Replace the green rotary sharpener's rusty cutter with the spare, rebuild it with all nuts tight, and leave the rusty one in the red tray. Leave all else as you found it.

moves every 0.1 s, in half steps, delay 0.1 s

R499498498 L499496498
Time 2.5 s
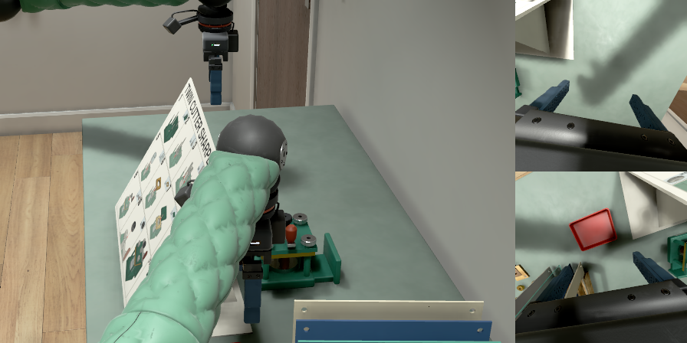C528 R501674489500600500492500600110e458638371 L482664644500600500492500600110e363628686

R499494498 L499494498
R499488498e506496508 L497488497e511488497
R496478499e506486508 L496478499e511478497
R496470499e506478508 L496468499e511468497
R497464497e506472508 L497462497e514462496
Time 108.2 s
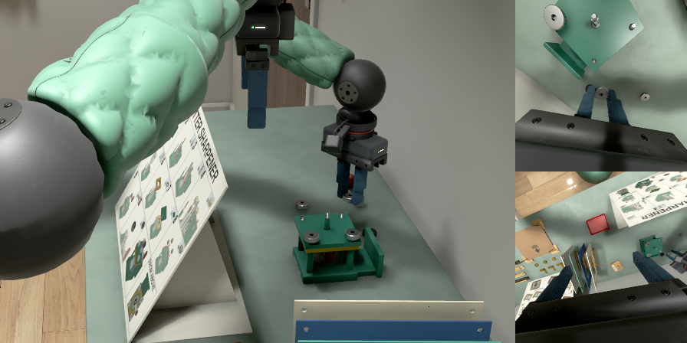C528 R501604489500600500492500600110e458568371 L546691586500600500436500577023e438594642

L511528541502602501500e515536479
L514522538500598500500e512534481
L514518536500594500500e513532479
L509522532500586500500e515534477
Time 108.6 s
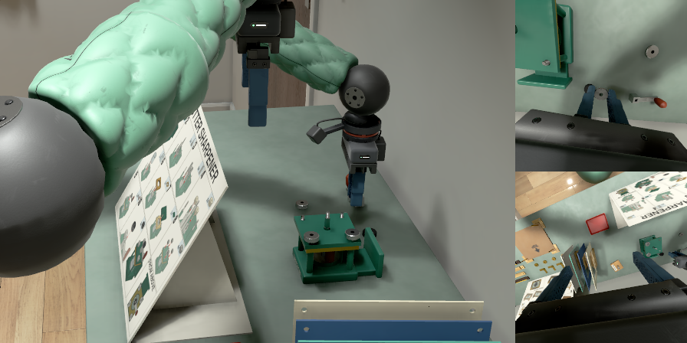C528 R501604489500600500492500600110e458567371 L548696594500600500494500600023e438598642

L508514523501570498500e515522477
L506518523501562498500
L507524519502556499500
L504534516502544501500
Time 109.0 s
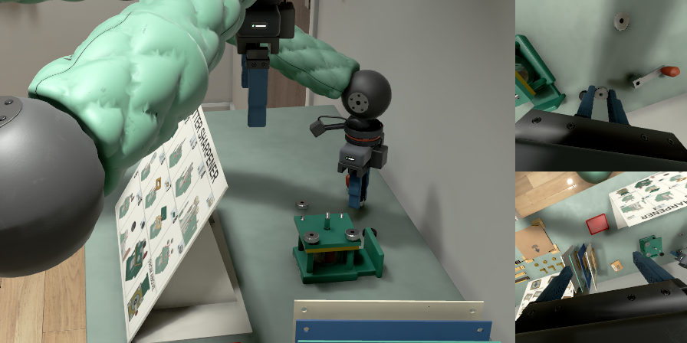C528 R501604489500600500492500600110e458567371 L551701600500600500550500586023e437601642

L502540509500526500500
L498536506500512500500
L498526501500504500510
L499512498
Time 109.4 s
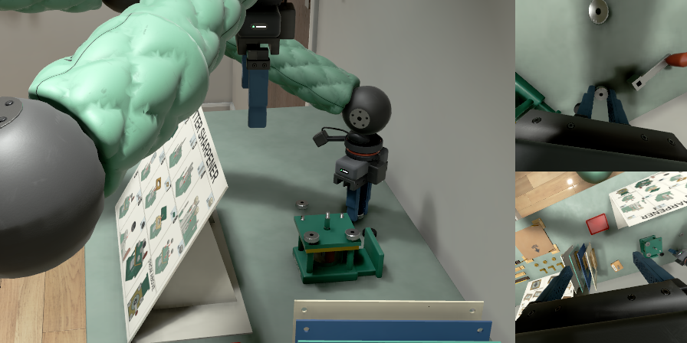C528 R501604489500600500492500600110e458567371 L551710602500600500565500576023e438607640

hold
hold
hold
hold
L498478499
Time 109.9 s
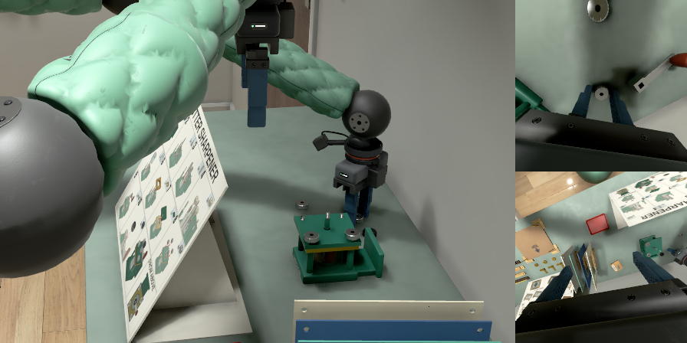C528 R501604489500600500492500600110e458567371 L551711602500600500565500576033e438608639

L497460497500502500500e512490487
L497448491501514498500e514480488
L495448482501528498500e515484486
L493454473502542501500
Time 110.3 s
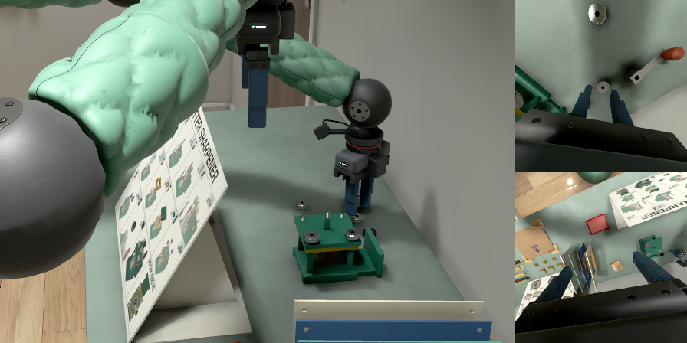C528 R501604489500600500492500600110e458568371 L551704601500600500569500572033e438604641

L491462466501550502500
L491468460499558502500
L492468458500566500500
L489462447500584500500e520494475
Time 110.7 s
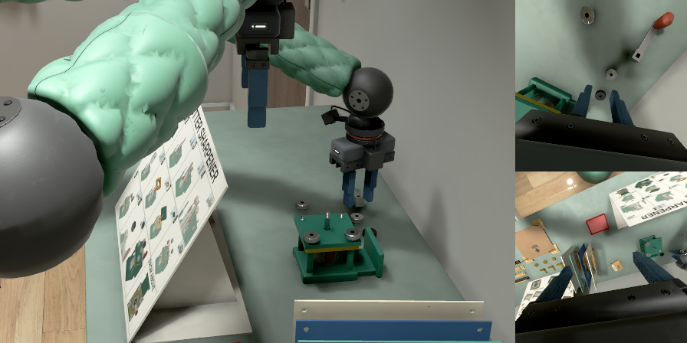C528 R501604489500600500492500600110e458567371 L550697594500600500591500542033e438600641

L485456437500598500500e520488475
L485452431500606500500e521488473
L485452431500610500500e524492470
L487450431500610500500e527494466
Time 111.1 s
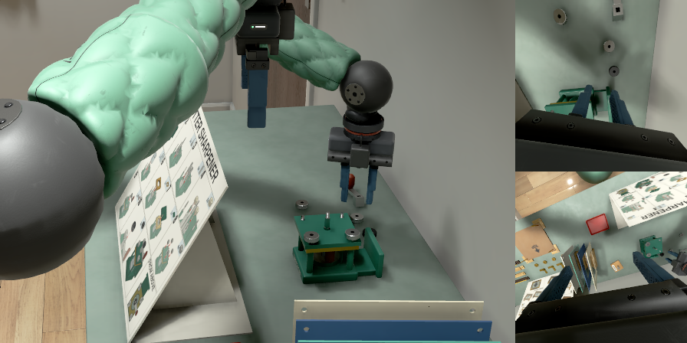C528 R501604489500600500492500600110e458568371 L548690584500600500599500483033e439596640

L486452429499612502500e525496466
L485456431499608502500e528494462
L487456438500602500500e525494466
L489458445500588500500e522496467
